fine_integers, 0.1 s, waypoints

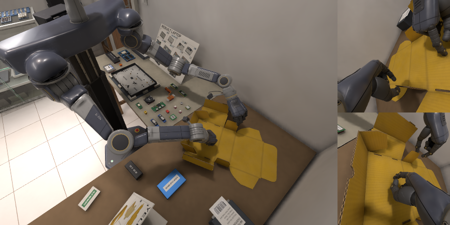R 593 58 16, -4 -7 -100, 45 89 -9, 0, tips 33 78 94, 29 110 121, 5 40 64, -10 37 59, -22 37 55. L 706 229 83, 37 4 -93, -62 76 -21, 7, tips 15 -31 124, 15 -64 125, 6 -43 74, -10 -40 66, -21 -39 60. Base. Camera 648 -389 805, -32 53 -78, 87 50 -2
59258,5797,1597,-7313,-30257,1267,0,3253,7822,9398,2888,11011,12077,527,4037,6412,-1010,3711,5899,-2161,3742,5465,70562,22877,8252,-9697,25916,-1299,733,1485,-3121,12443,1510,-6373,12529,631,-4334,7419,-996,-4006,6593,-2145,-3922,5957,0,0,0

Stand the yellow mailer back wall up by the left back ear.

58949,5330,372,-7286,-30124,2155,0,3289,7741,9395,2685,9996,12360,528,3947,6451,-1019,3725,5874,-2127,3742,5465,70670,22935,6454,-9808,25966,-1365,231,1585,-3521,12343,1610,-5973,12429,620,-4348,7490,-1012,-4006,6631,-2116,-3915,5991,5,-1,1
